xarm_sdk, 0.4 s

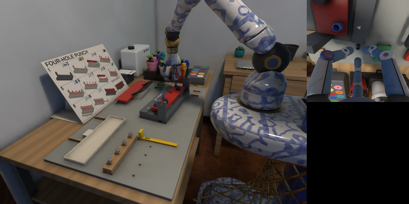R 467 -236 82, -1 1 -100, 89 -46 -2, 23, tips 0 -19 147, 17 10 147, -17 10 147. Base. Camera 209 743 453, 32 -83 -45, -94 -34 -3
arm.set_servo_cartesian([467.0, -236.2, 82.3, -179.1, 0.1, 62.4])
arm.set_gripper_position(139)
arm.move_thumb(0.0, -19.5, 146.6)
arm.move_index(17.0, 9.9, 146.9)
arm.move_middle(-17.0, 9.7, 146.9)
base.move(0.0, 0.0, 0.0)

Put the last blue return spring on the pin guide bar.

arm.set_servo_cartesian([467.0, -247.2, 66.7, -179.6, 0.1, 59.4])
arm.set_gripper_position(138)
arm.move_thumb(0.0, -19.7, 146.7)
arm.move_index(16.7, 9.2, 146.9)
arm.move_middle(-17.0, 9.9, 146.8)
base.move(-0.1, 0.2, 0.0)
